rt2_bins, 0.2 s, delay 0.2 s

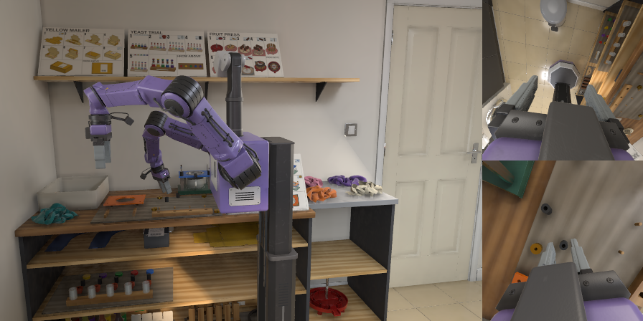R 319 -602 922, -29 -19 -94, -56 83 0, 33. L 499 98 1207, 0 0 -100, 0 -100 0, 94. Base. Camera 273 1319 1417, -18 -97 -17, -98 18 0

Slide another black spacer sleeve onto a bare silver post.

0 129 128 116 128 128 128 166 128 128 128 128 128 128 0 128 128 128
